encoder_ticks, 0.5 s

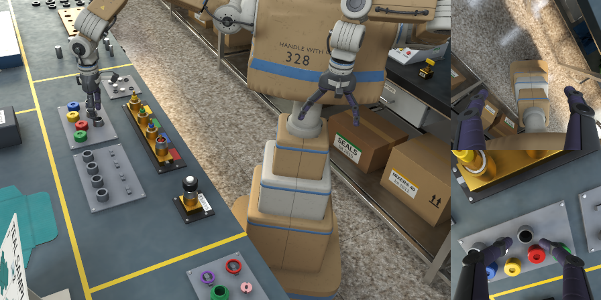R joints -2 116 -47 86 -40 29 77, 179 -691 51, 0 0 -100, 98 20 0, 45, tips 0 -31 146, 0 30 147. L joints 121 -2 -89 105 -81 29 -70, 282 31 193, 0 0 -100, 0 -100 0, 126, tips 0 75 146, 0 -74 147. Torso joints 501. Base. Camera 1257 -131 828, -77 -9 -63, -15 99 4
2022,3371,1513,3021,1588,2383,2923,45,0,-31,146,0,30,147,3427,2029,1033,3247,1126,2375,1247,126,0,75,146,0,-74,147,501,0,0,2048

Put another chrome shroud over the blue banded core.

1999,3324,1524,3003,1599,2351,2918,44,0,-31,146,0,30,147,3427,2029,1033,3248,1126,2375,1247,126,0,75,146,0,-74,147,501,0,0,2048
